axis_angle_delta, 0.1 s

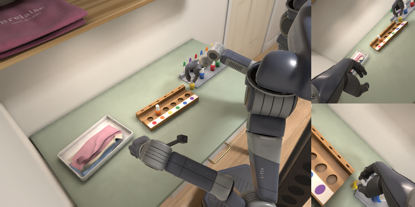R 489 -221 66, 0 0 -100, 99 -12 0, 9, tips 15 34 124, 24 59 125, 7 58 125, -10 40 64, -21 39 58. L 393 348 158, 8 -4 -100, -86 50 -9, 21, tips 15 -28 124, 23 -65 125, 6 -65 125, -10 -40 66, -21 -39 59. Base. Camera 64 702 895, 43 -57 -70, -84 -53 -8

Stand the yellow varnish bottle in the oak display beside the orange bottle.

right position: 0.0 0.0 0.0; gripper: 0.0; thumb: 0.1 1.1 -0.4; index: -0.1 -0.6 -0.2; middle: -0.1 -0.7 -0.3; ring: 0.0 0.0 -0.3; little: 0.1 0.1 -0.3
left position: 0.0 0.0 0.0; gripper: 2.2; thumb: 0.0 0.0 0.0; index: 0.0 -0.1 0.0; middle: 0.0 -0.1 0.0; ring: 0.0 0.0 0.0; little: 0.1 0.0 -0.1
base: 0.0 0.0 0.0
